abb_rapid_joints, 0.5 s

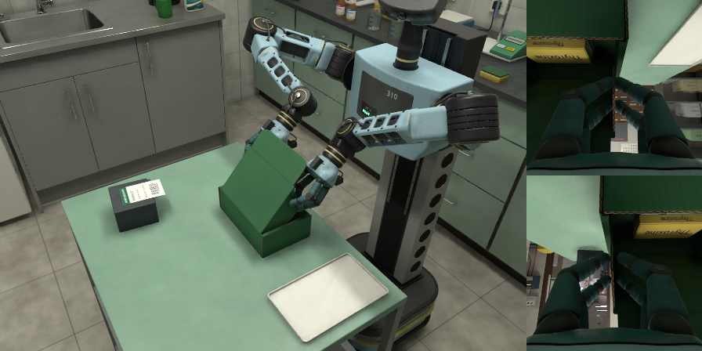R joints 115 41 -115 135 46 -76 14, 487 -108 131, 76 0 -65, 0 100 1, 9, tips 18 -13 131, 19 12 131, -19 12 130, -19 -12 131. L joints 130 31 -128 134 51 -68 24, 486 100 131, 77 0 -64, -1 100 0, 0, tips 19 6 131, 19 -7 130, -19 -7 130, -19 6 130. Torso joints 596. Base. Camera 1005 769 850, -43 -68 -60, -84 54 0
T_ROB_R: MoveAbsJ [114.8,41.1,-115.2,134.5,46.0,-76.5,13.7], vmax, fine, tool0;
T_ROB_R: g_MoveTo 8.6;
T_ROB_R: Set_thumb [18.5,-13.2,130.6];
T_ROB_R: Set_index [18.6,11.5,130.6];
T_ROB_R: Set_middle [-18.6,12.0,130.4];
T_ROB_R: Set_ring [-18.6,-11.8,130.8];
T_ROB_L: MoveAbsJ [129.5,31.2,-127.8,133.6,51.1,-67.7,23.8], vmax, fine, tool0;
T_ROB_L: g_MoveTo 0.0;
T_ROB_L: Set_thumb [18.6,5.8,130.6];
T_ROB_L: Set_index [18.6,-7.2,130.4];
T_ROB_L: Set_middle [-18.6,-6.8,130.3];
T_ROB_L: Set_ring [-18.6,6.4,130.3];
Set_torso [596.2];
Set_base [0.0,0.0,0.0];

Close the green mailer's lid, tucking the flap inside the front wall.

T_ROB_R: MoveAbsJ [116.7,42.3,-112.5,135.8,53.9,-77.3,10.8], vmax, fine, tool0;
T_ROB_R: g_MoveTo 19.4;
T_ROB_R: Set_thumb [18.5,-17.7,130.6];
T_ROB_R: Set_index [18.6,18.0,130.6];
T_ROB_R: Set_middle [-18.6,16.6,130.4];
T_ROB_R: Set_ring [-18.6,-18.5,130.8];
T_ROB_L: MoveAbsJ [129.5,31.1,-127.8,133.5,51.3,-67.7,23.6], vmax, fine, tool0;
T_ROB_L: Set_thumb [18.6,-9.7,122.1];
T_ROB_L: Set_index [18.6,14.9,117.2];
T_ROB_L: Set_middle [-18.6,15.0,117.3];
T_ROB_L: Set_ring [-18.6,-14.8,118.0];
